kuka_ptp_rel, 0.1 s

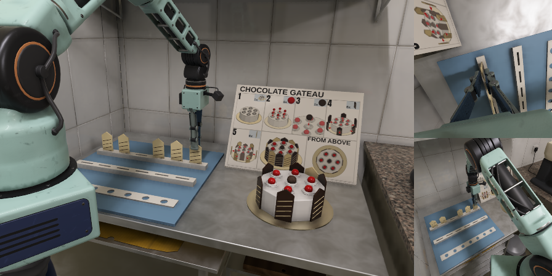R joints -41 55 -21 78 22 50 71, 557 283 899, 1 0 -100, -83 -56 -1, 12. Torso joints 423. Base. Camera -16 -477 1251, 60 73 -33, 78 -63 2

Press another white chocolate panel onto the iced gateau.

; hold
